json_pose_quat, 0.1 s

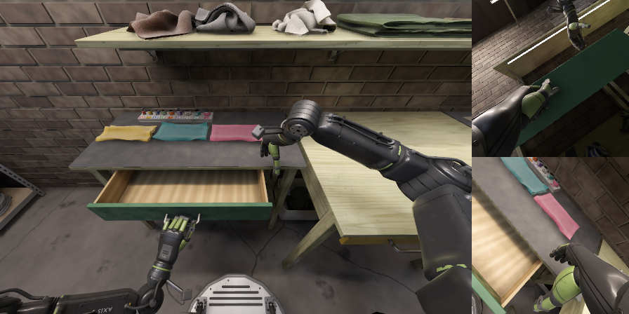R 480 -119 876, -17 -4 -98, 95 26 -18, 92, tips 15 -7 124, 21 100 125, 4 100 125, -12 101 121, -27 99 105. L 345 180 672, 85 -20 -49, -47 12 -87, 0, tips 54 -100 77, 23 -67 96, 5 -55 86, -12 -53 85, -31 -61 85. Base. Head 0 45. Camera 104 0 1279, 71 0 -71, 0 -100 0
{"right": {"position": [0.480, -0.119, 0.876], "rotation": [0.058, -0.604, -0.792, 0.068], "gripper": 0.092, "thumb": [0.015, -0.007, 0.124], "index": [0.021, 0.100, 0.125], "middle": [0.004, 0.100, 0.125], "ring": [-0.012, 0.101, 0.121], "little": [-0.027, 0.099, 0.105]}, "left": {"position": [0.345, 0.180, 0.672], "rotation": [0.315, -0.532, 0.679, -0.396], "gripper": 0.000, "thumb": [0.054, -0.100, 0.077], "index": [0.023, -0.067, 0.096], "middle": [0.005, -0.055, 0.086], "ring": [-0.012, -0.053, 0.085], "little": [-0.031, -0.061, 0.085]}, "base": [0.000, 0.000, 0.000], "head": [-0.001, 0.786]}

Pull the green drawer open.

{"right": {"position": [0.479, -0.119, 0.876], "little": [-0.028, 0.100, 0.105]}, "left": {"position": [0.334, 0.180, 0.672], "rotation": [0.319, -0.531, 0.677, -0.399], "thumb": [0.054, -0.100, 0.078], "index": [0.023, -0.065, 0.095], "ring": [-0.012, -0.054, 0.085], "little": [-0.030, -0.060, 0.085]}, "head": [-0.003, 0.785]}
